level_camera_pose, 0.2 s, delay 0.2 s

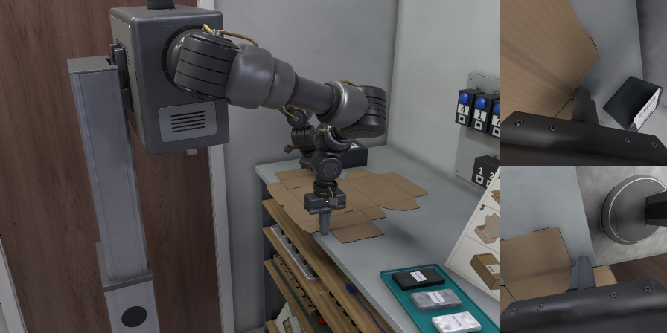R 192 695 1158, 0 100 0, -95 0 -31, 0. L 238 692 1596, 33 83 44, 50 -55 66, 0. Base. Camera 707, -1 39 92, 100 4 0
R548674540500600500405500469000 L560673649533583544550445566000 B500500500

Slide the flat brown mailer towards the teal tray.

R552674529500600500404500470000 L563673636534584544551445566000
